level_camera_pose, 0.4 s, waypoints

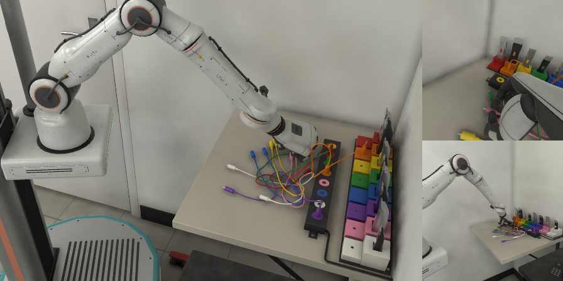R 300 912 1153, 7 91 42, 99 -2 -11, 0, tips 24 52 154, 26 79 156, 9 64 89, -14 61 79, -32 59 72. Base. Camera 919, 1 61 79, 100 -2 0
R575728538507591542599498489000t500500500i500500500m500500500r500500500l500500500 B500500500

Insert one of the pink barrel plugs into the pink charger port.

R578727537520590540598484486000t501508497i502492496m500500499r500501500l500500499
